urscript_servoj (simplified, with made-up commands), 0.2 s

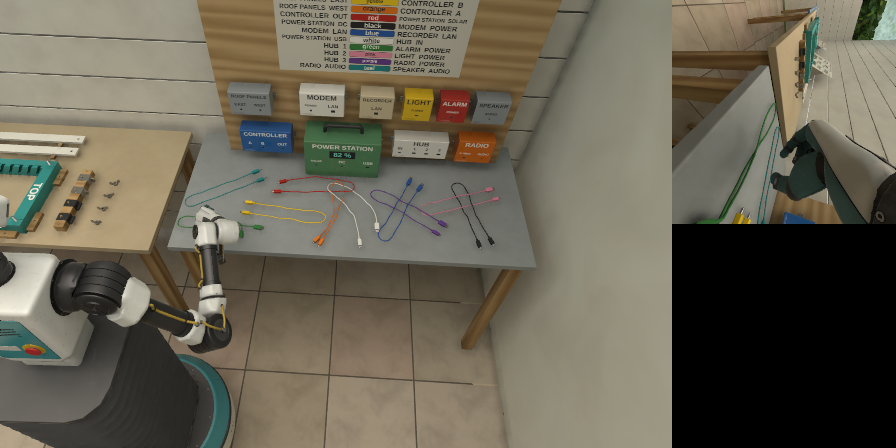R joints -1 32 113 61 -53 -93, 504 -272 891, 77 -8 -63, 13 99 3, 13, tips 15 27 124, 15 67 126, 6 43 74, -10 40 66, -21 39 60. Torso joints 373. Base. Camera -471 -702 2168, 60 0 -80, 2 -100 1
servoj([-0.0109, 0.5528, 1.9796, 1.0586, -0.9214, -1.6204])
rq_move(221)
set_thumb([0.015, 0.027, 0.124])
set_index([0.015, 0.067, 0.126])
set_middle([0.006, 0.043, 0.074])
set_ring([-0.010, 0.040, 0.066])
set_little([-0.021, 0.039, 0.060])
set_torso([0.373])
set_base([0.000, 0.000, 0.0000])

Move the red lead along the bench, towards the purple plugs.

servoj([0.0333, 0.5444, 1.9914, 0.9849, -0.9540, -1.5071])
rq_move(224)
set_thumb([0.015, 0.028, 0.124])
set_index([0.015, 0.066, 0.126])
